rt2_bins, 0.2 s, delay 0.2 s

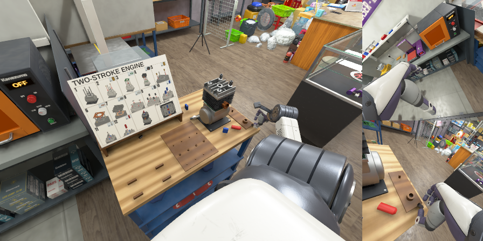R 253 -741 45, 22 10 -97, 42 -91 0, 13, tips 18 27 106, 17 67 108, 6 44 74, -10 40 66, -21 39 59. L 394 467 515, 0 0 -100, -100 0 0, 96, tips 15 12 123, 21 -106 124, 4 -106 125, -13 -107 122, -28 -104 102. Base. Head -44 47. Camera 107 -55 685, 49 -48 -73, -70 -72 0

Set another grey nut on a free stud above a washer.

0 128 128 124 128 128 128 220 128 128 128 128 128 128 128 128 128 128 128 128 128 128 128 128 128 128 128 128 128 0 128 128 128 128 128 128 128 128 128 128 128 128 128 128 128 128 128 128 128 128
